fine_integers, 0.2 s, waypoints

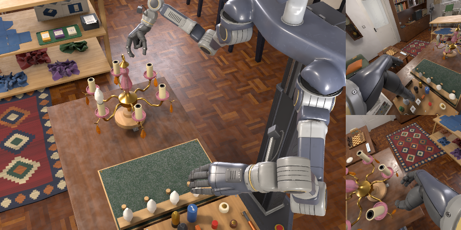R 342 -573 200, 23 65 -72, 66 -65 -38, 52, tips 15 12 125, 24 79 126, 6 79 125, -10 40 66, -21 39 59. L 486 309 433, -7 -41 -91, -85 50 -16, 96, tips 15 12 123, 21 -106 124, 4 -106 125, -13 -107 122, -28 -104 102. Base. Camera 831 738 1217, -32 -62 -72, -89 45 0
34181,-57342,19961,-23410,-7924,-6065,5223,1517,1187,12463,2378,7919,12550,606,7901,12542,-1012,4016,6612,-2145,3945,5931,48624,30883,43254,13626,-24821,4881,9600,1505,1199,12309,2109,-10568,12423,401,-10622,12529,-1253,-10689,12155,-2814,-10439,10221,0,0,0

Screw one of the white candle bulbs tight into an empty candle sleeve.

34553,-52458,22285,-23534,-8612,-5594,4974,1516,1326,12457,2381,7736,12537,608,7727,12495,-1016,4024,6609,-2195,4044,5811,48611,30784,43262,13623,-24812,4897,9600,1505,1199,12308,2108,-10568,12423,401,-10622,12529,-1253,-10689,12155,-2814,-10439,10221,31,-61,-3
